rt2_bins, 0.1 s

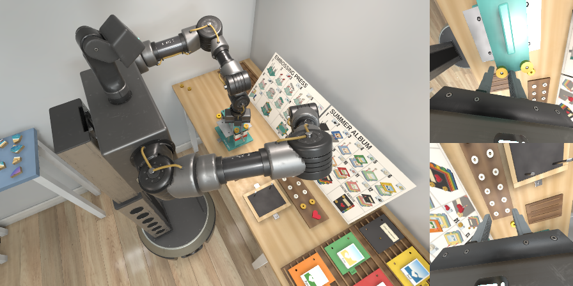R 571 -257 154, 0 0 -100, -99 12 0, 46. L 452 -17 154, 0 -1 -100, 88 -47 0, 31. Base. Camera 97 -557 1027, 22 50 -84, 89 -45 -4

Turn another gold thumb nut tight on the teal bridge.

0 128 128 128 128 128 128 149 128 128 128 129 128 172 183 128 128 128
